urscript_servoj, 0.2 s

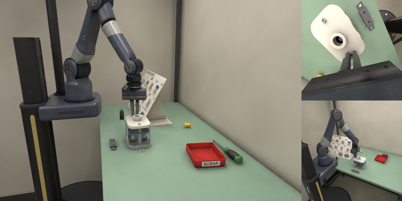R joints 42 35 109 0 36 67, 328 -239 944, 0 0 -100, -94 33 0, 10. Torso joints 586. Base. Camera 174 -1201 1276, 23 94 -27, 97 -23 0
servoj([0.7294, 0.6112, 1.9022, 0.0016, 0.6231, 1.1739])
rq_move(233)
set_torso([0.586])
set_base([0.000, 0.000, 0.0000])

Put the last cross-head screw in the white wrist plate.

servoj([0.7261, 0.6132, 1.9050, -0.0019, 0.6189, 1.6599])
rq_move(255)
set_base([0.000, 0.000, 0.0001])
